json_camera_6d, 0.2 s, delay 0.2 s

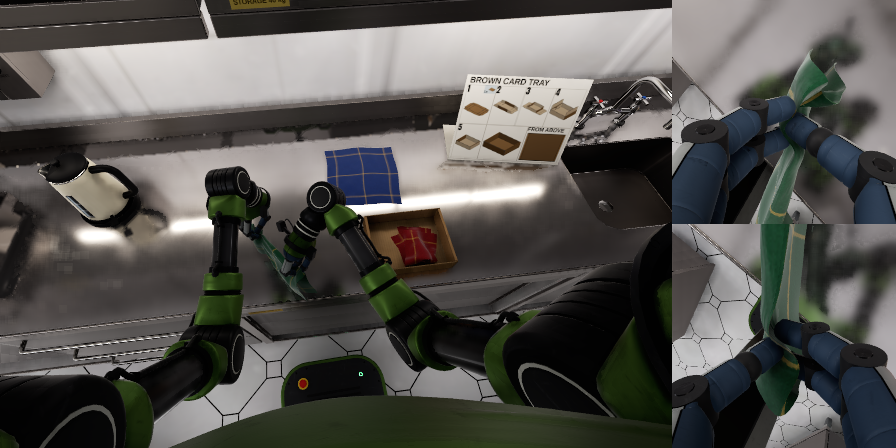R -108 124 817, -19 66 73, 63 -49 60, 0, tips 0 -9 144, 12 3 147, -12 2 145. L -234 25 873, -19 66 73, 63 -49 60, 0, tips 0 9 144, 12 -1 146, -12 -2 146. Base. Camera 927, 0 -48 -88
{"right": {"position": [-0.108, 0.124, 0.817], "rotation": [-0.752, -0.576, 0.322, 0.631, -0.487, 0.603], "gripper": 0.000, "thumb": [0.000, -0.009, 0.144], "index": [0.012, 0.003, 0.147], "middle": [-0.012, 0.002, 0.145]}, "left": {"position": [-0.234, 0.025, 0.873], "rotation": [-0.752, -0.577, 0.318, 0.630, -0.487, 0.605], "gripper": 0.000, "thumb": [0.000, 0.009, 0.144], "index": [0.012, -0.001, 0.146], "middle": [-0.012, -0.002, 0.146]}, "base": [0.000, 0.000, 0.000]}

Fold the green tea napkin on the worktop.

{"right": {"position": [-0.096, 0.122, 0.835], "rotation": [-0.748, -0.583, 0.318, 0.634, -0.484, 0.604], "gripper": 0.000, "thumb": [0.000, 0.019, 0.127], "index": [0.012, -0.022, 0.132], "middle": [-0.012, -0.018, 0.133]}, "left": {"position": [-0.224, 0.022, 0.890], "rotation": [-0.747, -0.582, 0.321, 0.635, -0.483, 0.603], "gripper": 0.000, "thumb": [0.000, -0.019, 0.127], "index": [0.012, 0.022, 0.132], "middle": [-0.012, 0.019, 0.133]}, "base": [0.000, 0.000, 0.000]}
